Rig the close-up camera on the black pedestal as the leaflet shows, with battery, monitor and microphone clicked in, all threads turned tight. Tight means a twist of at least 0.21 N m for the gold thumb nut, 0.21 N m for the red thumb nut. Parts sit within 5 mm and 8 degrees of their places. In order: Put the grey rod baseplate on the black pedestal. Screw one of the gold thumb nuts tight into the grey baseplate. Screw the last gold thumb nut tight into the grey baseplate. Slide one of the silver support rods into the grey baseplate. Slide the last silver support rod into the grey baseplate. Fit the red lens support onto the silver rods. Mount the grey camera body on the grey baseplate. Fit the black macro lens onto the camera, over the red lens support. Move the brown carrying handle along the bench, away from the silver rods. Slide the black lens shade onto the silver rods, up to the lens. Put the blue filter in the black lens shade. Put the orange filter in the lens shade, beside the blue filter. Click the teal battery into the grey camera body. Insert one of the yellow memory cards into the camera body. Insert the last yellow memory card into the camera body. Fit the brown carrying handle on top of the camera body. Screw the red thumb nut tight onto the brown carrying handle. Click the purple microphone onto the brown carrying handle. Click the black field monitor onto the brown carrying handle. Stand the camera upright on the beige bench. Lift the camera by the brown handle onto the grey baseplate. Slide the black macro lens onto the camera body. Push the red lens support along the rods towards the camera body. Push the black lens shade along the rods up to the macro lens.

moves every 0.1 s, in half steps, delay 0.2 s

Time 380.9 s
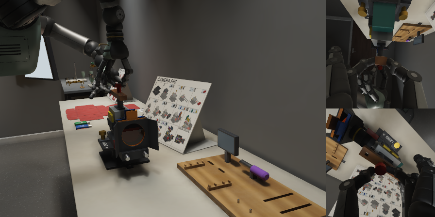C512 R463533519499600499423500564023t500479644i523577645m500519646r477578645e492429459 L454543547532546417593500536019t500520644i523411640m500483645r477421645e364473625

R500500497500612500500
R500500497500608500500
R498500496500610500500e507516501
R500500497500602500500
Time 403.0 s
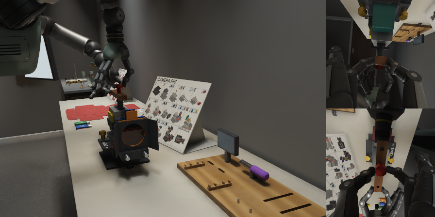C512 R463534519499600499405499468020t500480644i523578645m500518645r477585642e489425460 L454543547532546417593500536019t500519644i523411640m500483646r477422645e364473625

R500498503501586498500e508512499
R500498497500470500500 L500498497
hold
hold
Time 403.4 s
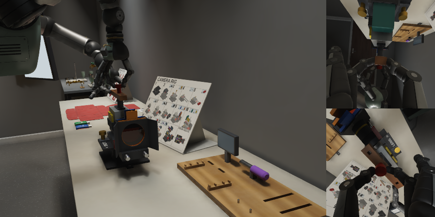C512 R462534519499600499404499528020t500480644i523578645m500518645r477585642e490427459 L454543547532546417593500536019t500519644i523411640m500483646r477422645e364473625

L500498497t500468482m500547468
hold
R498498499501502498500
R498498499501510498500
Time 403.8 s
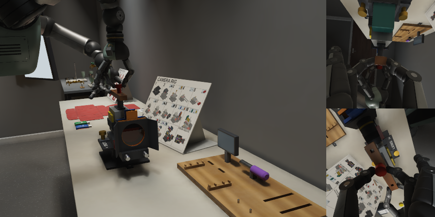C512 R463534519499600499400499504020t500480644i523578645m500518645r477585642e490426459 L454543547532546417593500536019t500519644i523411640m500483646r477422645e364473625

R498498499500514500500
R498498499500516500500
R500498497500518500500
R500498497501518498500
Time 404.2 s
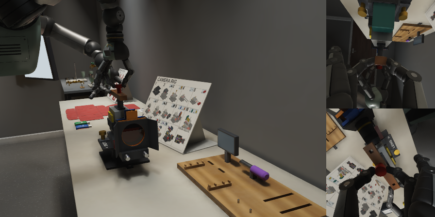C512 R462534519499600499401499514020t500480644i523578645m500518645r477585642e490427459 L454543547532546417593500536019t500519644i523411640m500483646r477422645e364473625

R500498497501518498500
R500498497498514499500
R500500497498510499500
R500498497500500500500
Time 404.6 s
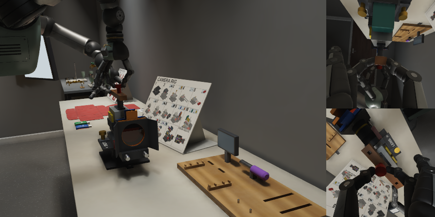C512 R462534519499600499403499525020t500481644i523578645m500518645r477585642e491428459 L454543547532546417593500536019t500519644i523411640m500483646r477422645e364473625

R500498497
hold
hold
hold
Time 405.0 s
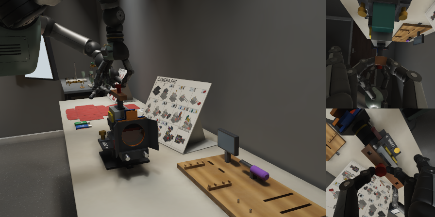C512 R462534519499600498403499524020t500480644i523578645m500518646r477585642e491428459 L454543547532546417593500536019t500519644i523411640m500483646r477422645e364473625

Rt500536480m500449461 Lt500471484m500543473
Rt500517493m500472487 Lt500486494m500522491
Rt500499500m500499500 Lt500501500m500501500
Rm500500501 L498498499m500500501
Rm500501500 L498494506m500499500
R500498497t500500499 L494488516t500500499
R498494496t500499500i500502499m500501499r500501499 L487478534t500501500m500499499
R497486497t500494500i500506497m500505499r500504497 L483472544t500506500i500498498m500495499r500495498
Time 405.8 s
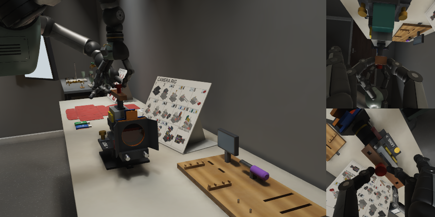C512 R462534519499600499403499525025t500478644i523578645m500521647r477585642e491428459 L454543548532546417593500536024t500521644i523411640m500480647r477422645e362472625

R497474497t500492501i500515492m500506500r500510493 L485476535t500510501i500494495m500490500r500485492
R498466496t500494501i500515492m500505500r500512492 L489484522t500513501i500491493m500488501r500483491
R501470496t500498501i500516490m500502501r500512491 L495492509t500514501i500491493m500487501r500485490
R501480496i500511492r500509493 Lt500511500m500490500r500489491
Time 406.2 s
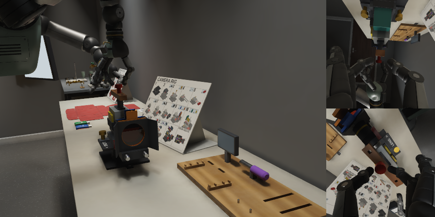C512 R462529519499600498403499525036t500472644i523590639m500526646r477593637e490425457 L451538557532546417593500536039t500529644i523410639m500472646r477410639e356470625

R500490497i500508494 Lt500507500i500489491r500495496
Ri500505496 Lr500496497
Rr500503497
Rt500499500 Lr500496496
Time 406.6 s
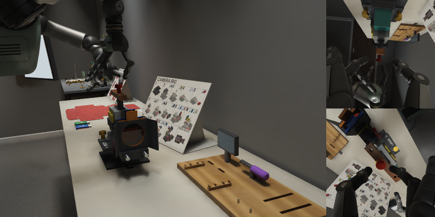C512 R463526519499600499403499525037t500472645i523601631m500527647r477601631e489424456 L451538557532546417593500536058t500538645i523404635m500463646r477403634e355470625

Li500499499r500496496
Rr500503497
hold
hold
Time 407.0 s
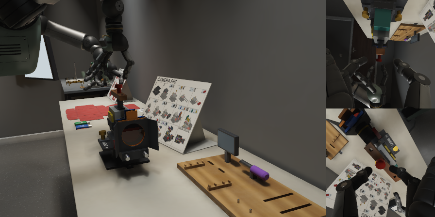C512 R462526519499600498403499525038t500472645i523603629m500527647r477600631e489424456 L451538557532546417593500536059t500539645i523398630m500462646r477401633e355470625

hold
Rt500498501i500499501m500502500r500502498 L498498496
Rt500486504i500492506m500514503r500495504
Rt500473504i500483512m500526503r500486509
Rt500462501i500477514m500539500r500478513
Rt500466497i500479511m500535497r500484509
Rt500477496r500492503
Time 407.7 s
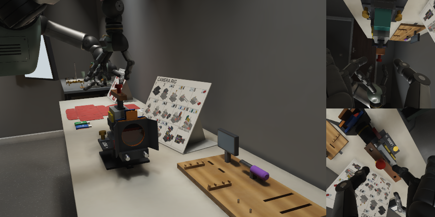C512 R462526519499600498403499525071t500456649i523592638m500544650r477590639e489424456 L451538557532546417593500536059t500539645i523398629m500462646r477401633e355470625

Rt500486496i500493503r500500499
Rt500492498r500503497
Rr500504497
Rr500505497
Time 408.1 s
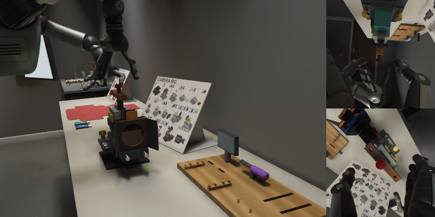C512 R462526519499600498403499525126t500428646i523575646m500573647r477573649e489424456 L451538557532546417593500536059t500539645i523398629m500462646r477401633e355470624

R504498493t500503500i500496501m500497500r500498498 Lt500504500m500496500
R513496488500498500500t500508500i500492500m500493500r500495498 L500496497t500507500m500493500
R533492478500494500500t500511500i500490500m500490500r500491498 L500490497t500510500m500490500
R553486467503490500500t500510499i500489499m500490499r500493497 L500486497
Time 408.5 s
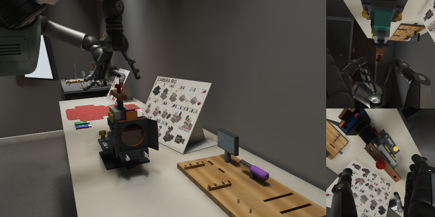C512 R463526518499600498403499525126t500427646i523572647m500571647r477571649e490424455 L451538557532546417593500536062t500541645i523398629m500461646r477401633e355470625

R573484453503488500500t500508499i500490499m500490499r500493498e508494433 L497484503502500501500
R592482440500484500500t500507499i500489500m500490500r500492499e506494423 L491482516507498504500
R606486433500482500500t500506500i500489500m500489500r500491500e506502420 L480482541513496506500
R604498429500480500500t500506500i500489500m500489500r500490500e508510424 L469486569521496510500
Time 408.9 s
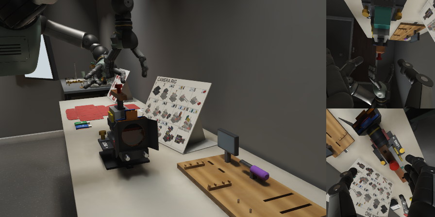C512 R476524511499600499401499517103t500438645i523558646m500558646r477560647e492423440 L450535558532547418593500536078t500549645i523398629m500452646r477401633e353469624

R600516428500480500500t500507500i500489500m500488500r500489500e508518436 L462492595528494514500
R599536427498482499500t500508500i500495500m500495500r500488500e512528444 L456496618532490518500
R593552427500482497500t500509500i500494500m500495500r500495500e521550449 L452498628537488519500
R590566424498482499500t500509500m500496500r500495500e525562450 L448498633540488519500
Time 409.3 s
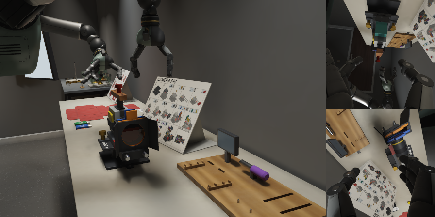C512 R499525496498600500400498502083t500445645i523545646m500545646r477548646e493427425 L443533576531562428591501541079t500549645i523398629m500452646r477401633e345464623

R590574424498482499500t500510500i500496500m500496500r500496500e524570460 L452498622535490517500
R589576432500482497500t500503500i500497500m500497500e521568470 L460500601529492515500
R592576437501484498500t500517498i500489499m500489499r500488499e520570480 L470500574525492511500
R594574444501484498500t500499500i500499500m500499500r500499500e519566493 L480498547518496507500
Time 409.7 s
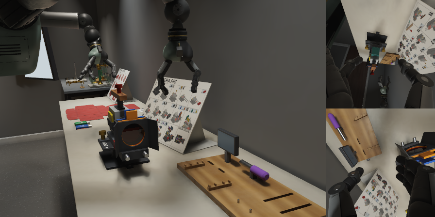C512 R520540480498600499401498489070t500454645i523541646m500541646r477542646e498441415 L433533604528582449587501549079t500549645i523398629m500452646r477401633e340461622

R596576448500484497500t500501499e520568507 L489498525509498505500
R599576454500486497500t500499500i500503500m500503500r500503500e520570517
R600576455501486498500t500499500i500503500m500502500r500502500e519570530
R596572459501486498500e517564544 L498500499
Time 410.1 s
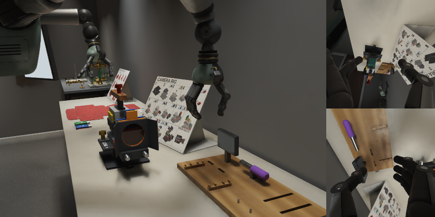C512 R544559467498600499403498476063t500458645i523539646m500539646r477539646e502456415 L429534613525588459585500552079t500549645i523398629m500452646r477401633e340460622

R584568465500488497500m500501500e515562556
R569558473500490497500e511560557
R549544484e505552549 Le506494502
R529536488501496498500
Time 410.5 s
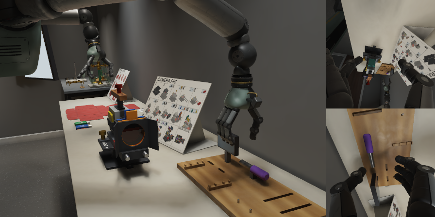C512 R561573459498600499405498468064t500458645i523540646m500539646r477540646e505470425 L429534613525588459586500552079t500549645i523398629m500452646r477401633e340461622

R514524493
R503520497
R500510500500500497500
R497506500
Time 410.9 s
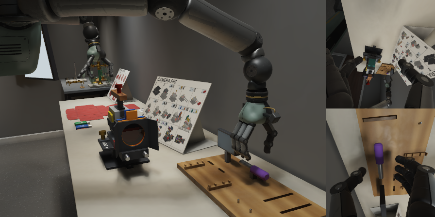C512 R568581457498600500406498466064t500458645i523540646m500540646r477540646e506476430 L429534613525588459586500552079t500549645i523398629m500452646r477401633e340460622

hold
hold
hold
hold
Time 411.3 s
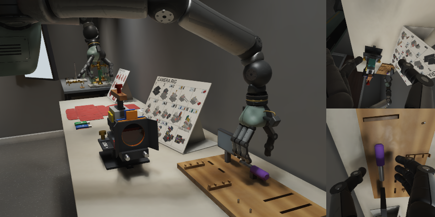C512 R568582457499600500406499466064t500458645i523540646m500540646r477540646e506476430 L429534613525588459586500552079t500549645i523398629m500452646r477401633e340460622

hold
R494498500 L497498500
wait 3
R498502499t500504500i500496500m500497500r500497500
R498508499t500507500i500493500m500493500r500493500
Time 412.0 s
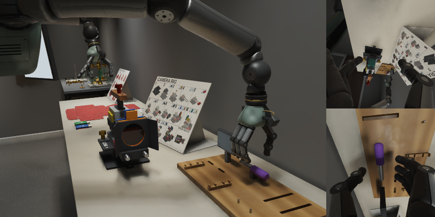C512 R567582457499600500406499466064t500458645i523540646m500540646r477540646e506476430 L429534614525588459586500552079t500549645i523398629m500452646r477401633e340460622

R497518497503500500500t500510500i500490500m500490500r500490500
R496526499t500512500i500489500m500488500r500488500
R497534497t500512500i500488500m500488500r500488500
R500536500t500512500i500488500m500488500r500488500
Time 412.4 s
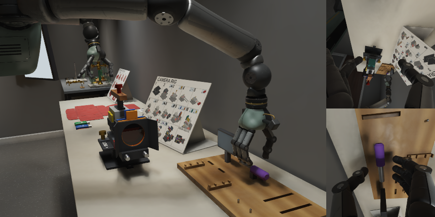C512 R567586457499600501406500466047t500466645i523531646m500531646r477531646e506479431 L429534614525588459586500552079t500549645i523398629m500452646r477401633e340460622

R498530499t500512500i500489500m500489500r500488500
R496518499t500512500i500489500m500489500r500489500
R497508497t500506498i500498499m500498499r500498499
Rt500518493i500492497m500491497r500492497
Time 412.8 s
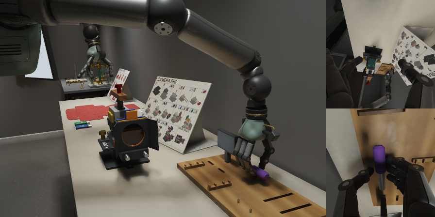C512 R568593458499600501406500466020t500480645i523517647m500518647r477516647e505484434 L429534614525588459586500552079t500549645i523398629m500452646r477401633e340460622

Rt500531482i500484493m500483492r500485493
R497500497500502500500t500538474i500478490m500476489r500479490
Rt500537476r500480491
R497500497i500477490m500475489r500479491
